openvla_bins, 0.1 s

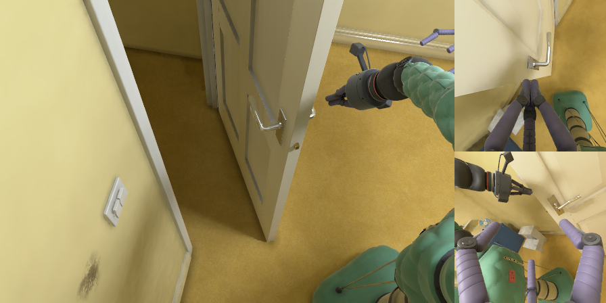R 520 -233 1097, -87 50 -2, -43 -72 54, 102. L 254 -126 1069, -44 7 90, 70 -60 39, 2. Camera 2089, -2 -45 -89

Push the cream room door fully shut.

128 128 128 128 128 128 255 120 119 132 129 121 123 0
